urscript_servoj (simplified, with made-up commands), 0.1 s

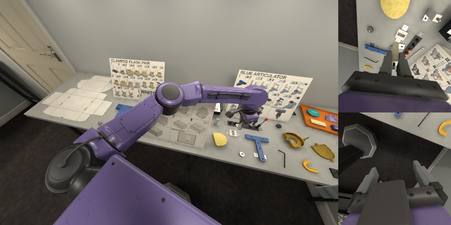R joints 150 89 44 118 -37 -127 30, 401 -401 254, 0 1 -100, 70 -71 0, 94. L joints 96 -10 75 49 -53 -76 17, 591 -149 169, 16 -27 -95, 87 49 1, 17. Torso joints 815. Base. Head 29 52. Camera 115 36 674, 54 30 -79, 49 -87 0
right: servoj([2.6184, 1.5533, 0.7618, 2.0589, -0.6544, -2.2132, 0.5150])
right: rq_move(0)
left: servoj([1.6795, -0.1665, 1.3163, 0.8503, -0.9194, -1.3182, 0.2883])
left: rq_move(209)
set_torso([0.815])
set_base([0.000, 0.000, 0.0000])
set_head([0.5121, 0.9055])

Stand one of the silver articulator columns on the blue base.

right: servoj([2.6183, 1.5545, 0.7617, 2.0608, -0.6551, -2.2135, 0.5161])
left: servoj([1.7411, -0.0584, 1.3124, 0.8836, -0.8928, -1.3637, 0.4126])
left: rq_move(255)
set_base([0.000, 0.000, 0.0005])
